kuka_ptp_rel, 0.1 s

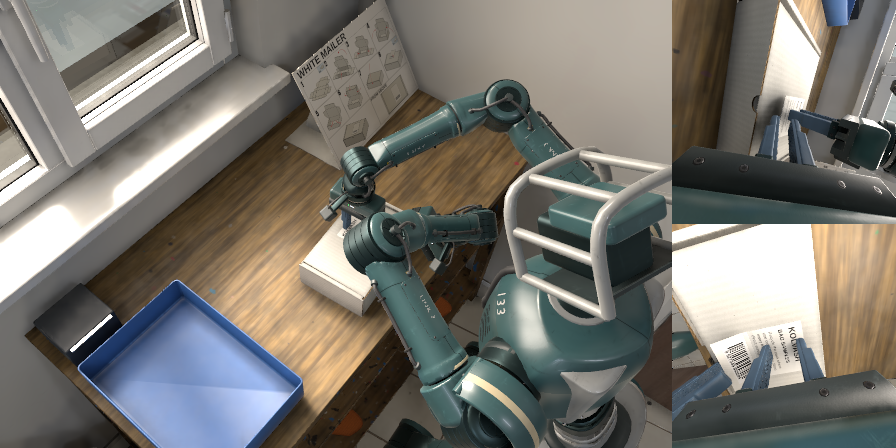R joints 112 12 -114 82 -67 75 -35, 492 -28 87, 2 0 -100, 99 13 2, 34. L joints 114 -13 -112 107 70 -100 42, 409 -45 103, 76 31 -57, 57 8 82, 14. Torso joints 263. Base. Camera 16 599 1185, 38 -45 -81, -76 -65 0

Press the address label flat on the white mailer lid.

R: PTP_REL {A1 0.42, A2 0.23, A3 0.19, A4 0.51, A5 0.15, A6 0.21, A7 0.26}
R: GRIP(34.5)
L: PTP_REL {A1 0.55, A2 2.07, A3 1.87, A4 2.21, A5 1.78, A6 -0.27, A7 -0.33}
L: GRIP(26.1)
